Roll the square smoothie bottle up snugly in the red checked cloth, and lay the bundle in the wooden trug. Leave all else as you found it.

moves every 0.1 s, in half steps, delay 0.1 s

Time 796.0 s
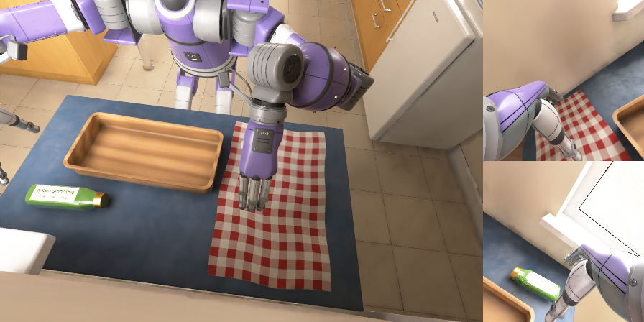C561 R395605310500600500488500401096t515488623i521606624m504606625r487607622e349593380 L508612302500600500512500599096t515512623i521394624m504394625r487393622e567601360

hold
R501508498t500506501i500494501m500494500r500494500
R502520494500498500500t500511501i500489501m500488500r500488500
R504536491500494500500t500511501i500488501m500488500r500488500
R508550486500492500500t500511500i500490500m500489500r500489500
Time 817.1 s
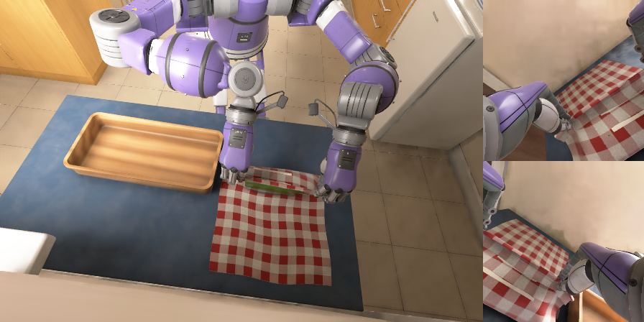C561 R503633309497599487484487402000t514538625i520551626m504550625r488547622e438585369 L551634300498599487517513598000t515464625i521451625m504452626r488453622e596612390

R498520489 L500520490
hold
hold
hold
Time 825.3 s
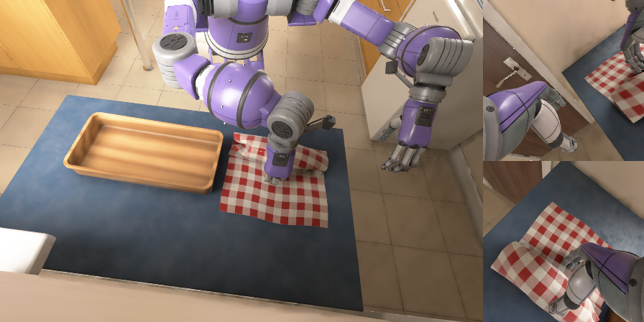C561 R531638328509582557492557418080t515499624i521594625m504593625r487594621e466590364 L595622327500600499517501599070t515496624i521411625m504411626r487410622e622607414

R500478490464500506500
R502474504462500505500
R503478520464500506500
R504482529464500506500
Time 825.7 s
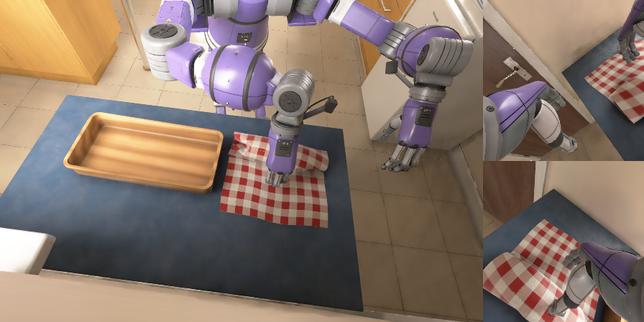C561 R531633326504596528490529405080t515499625i521595625m504594625r487595621e461584365 L595622327500600499517501599070t515496624i521411625m504411626r487410622e622607414

R505486535464500506500
R504490532465500505500
R504492525465500505500
R505492518469500505500
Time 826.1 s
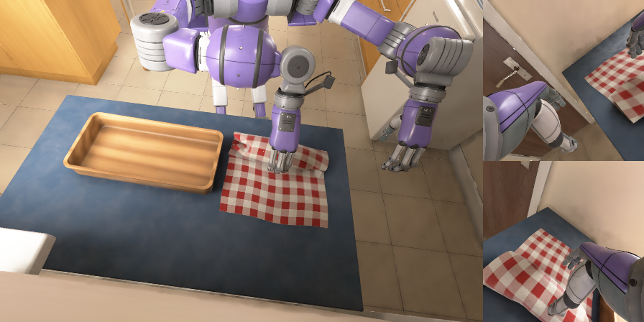C561 R531631331501600504489504401080t515499625i521595625m504594625r487595621e459580365 L595622327500600499517501599070t515496624i521411625m504411626r487410622e622607414

R503496510480500503500
hold
hold
hold
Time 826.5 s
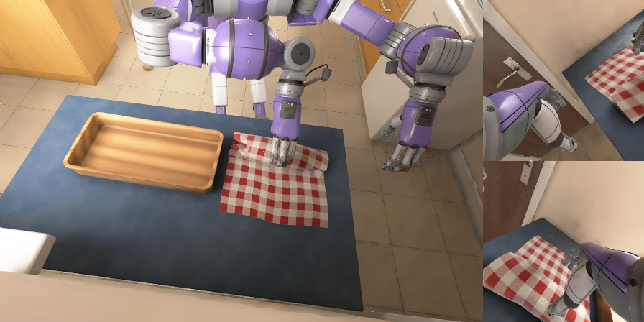C561 R532630333499600492489492401080t515499625i521595625m504594625r487595621e459579366 L595622327500600499517501599070t515496624i521411625m504411626r487410622e622607414

hold
hold
R502502511
R502506521e506492502
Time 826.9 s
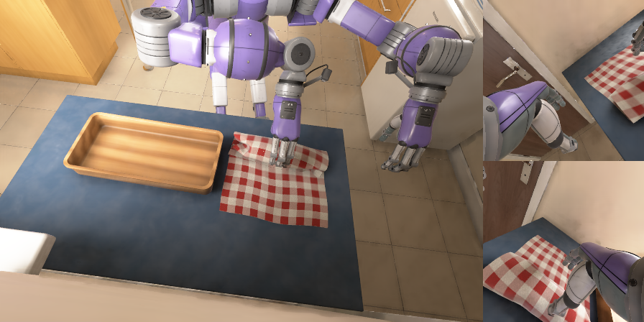C561 R532631334499600493489492401080t515499625i521595625m504594625r487595621e460579366 L595622327500600499517501599070t515496624i521411625m504411626r487410622e622607414

R503506524
R502504521499500502500
hold
R500500503
